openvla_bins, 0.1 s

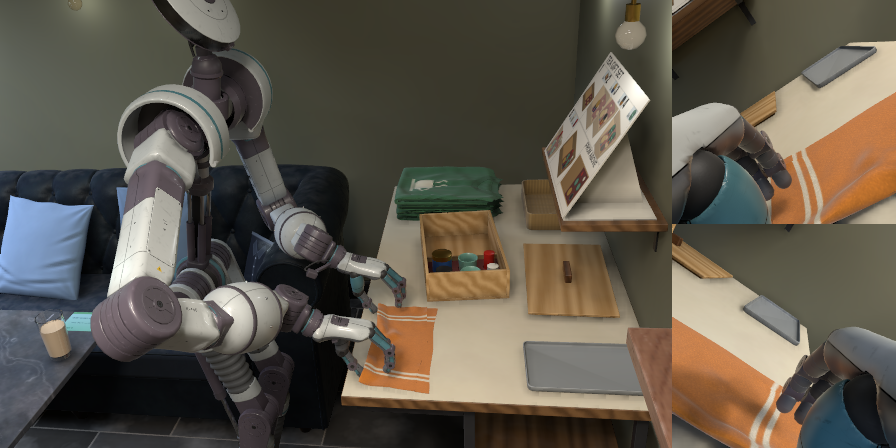R 85 331 1572, 43 84 33, 89 -31 -34, 49, tips 21 25 153, 30 95 155, 6 94 154. L 130 213 1802, 42 84 34, -89 31 33, 51, tips 21 -24 153, 30 -95 155, 6 -94 155. Base. Camera 1025, -9 -89 -44

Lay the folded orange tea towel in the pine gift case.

127 123 126 128 128 128 129 128 127 128 128 128 128 128 128 128 127 123 125 128 128 128 127 128 128 128 128 128 128 128 128 128 128 128 128
